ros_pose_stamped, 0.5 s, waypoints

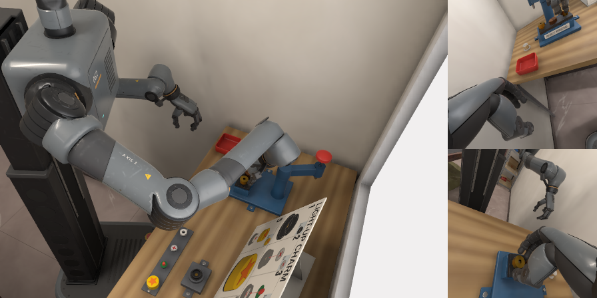R 520 -47 86, 1 -1 -100, -62 78 -1, 30, tips 17 23 123, 26 71 124, 6 70 124, -13 40 62. L 314 236 44, -11 -1 -99, -99 -5 11, 40, tips 17 -18 123, 26 -75 124, 6 -75 125, -13 -40 67. Base. Camera 385 -759 932, 6 70 -71, 100 -2 6
right_pose: {position: {x: 0.5200, y: -0.0467, z: 0.0861}, orientation: {x: -0.331, y: 0.944, z: -0.006, w: 0.002}}
right_gripper: {position: 0.0305}
right_thumb: {thumb_x: 0.0166, thumb_y: 0.0233, thumb_z: 0.1232}
right_index: {index_x: 0.0257, index_y: 0.0708, index_z: 0.1245}
right_middle: {middle_x: 0.0056, middle_y: 0.0698, middle_z: 0.1242}
right_ring: {ring_x: -0.0132, ring_y: 0.0405, ring_z: 0.0621}
left_pose: {position: {x: 0.3139, y: 0.2361, z: 0.0436}, orientation: {x: 0.724, y: -0.688, z: -0.034, w: 0.040}}
left_gripper: {position: 0.0404}
left_thumb: {thumb_x: 0.0166, thumb_y: -0.0182, thumb_z: 0.1234}
left_index: {index_x: 0.0261, index_y: -0.0753, index_z: 0.1243}
left_middle: {middle_x: 0.0056, middle_y: -0.0750, middle_z: 0.1247}
left_ring: {ring_x: -0.0131, ring_y: -0.0402, ring_z: 0.0667}
base: {forward: 0.0000, left: 0.0000, turn_left: 0.000}

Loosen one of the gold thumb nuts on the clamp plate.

right_pose: {position: {x: 0.5168, y: -0.0468, z: 0.0866}, orientation: {x: 0.220, y: 0.975, z: -0.002, w: 0.003}}
right_gripper: {position: 0.0311}
right_thumb: {thumb_x: 0.0166, thumb_y: 0.0229, thumb_z: 0.1232}
right_index: {index_x: 0.0253, index_y: 0.0711, index_z: 0.1244}
right_middle: {middle_x: 0.0056, middle_y: 0.0696, middle_z: 0.1242}
right_ring: {ring_x: -0.0133, ring_y: 0.0402, ring_z: 0.0659}
left_pose: {position: {x: 0.3137, y: 0.2365, z: 0.0437}, orientation: {x: 0.724, y: -0.688, z: -0.034, w: 0.040}}
left_gripper: {position: 0.0407}
left_thumb: {thumb_x: 0.0167, thumb_y: -0.0181, thumb_z: 0.1234}
left_index: {index_x: 0.0259, index_y: -0.0750, index_z: 0.1243}
left_ring: {ring_x: -0.0132, ring_y: -0.0404, ring_z: 0.0659}
